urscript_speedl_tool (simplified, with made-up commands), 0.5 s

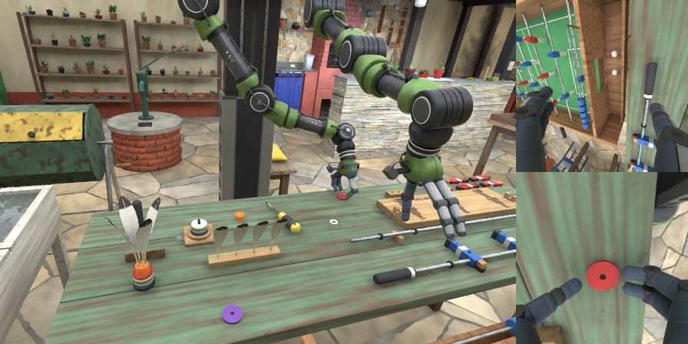R 367 556 1023, 0 100 0, -29 0 96, 49, tips 0 -33 130, 12 33 131, -12 33 131. L 373 334 517, 19 91 -38, -10 40 91, 126, tips 0 75 145, 12 -74 147, -12 -74 147. Base. Camera 571, 2 42 91, 100 -6 0

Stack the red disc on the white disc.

right: speedl(in_tool([0.000, 0.000, 0.018, 0.00, 0.00, 0.00]), a=5)
right: rq_move(156)
right: set_thumb([0.000, 0.000, 0.000])
right: set_index([0.000, 0.000, 0.000])
right: set_middle([0.000, 0.000, 0.000])
left: speedl(in_tool([0.000, 0.000, 0.000, 0.00, 0.00, 0.00]), a=5)
left: rq_move(0)
left: set_thumb([0.000, 0.000, 0.000])
left: set_index([0.000, 0.000, 0.000])
left: set_middle([0.000, 0.000, 0.000])
set_base([0.000, 0.000, 0.000])
